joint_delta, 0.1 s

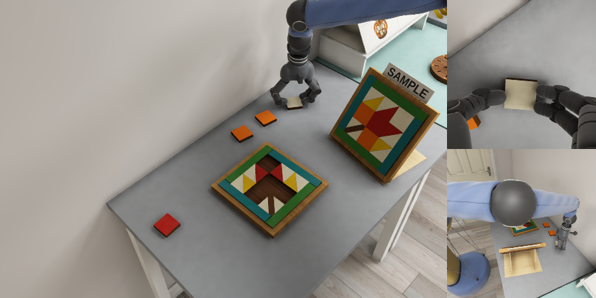R joints 101 40 -125 73 -65 15 -111, 906 -459 12, 1 0 -100, -58 -82 -1, 45, tips 0 -36 160, 15 32 160, -15 31 160. Torso joints 714. Base. Camera 203 460 1045, 52 -43 -74, -68 -73 -6

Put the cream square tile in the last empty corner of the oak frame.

R505501501503495501500485t500503499i500497499m500498500 B500500500
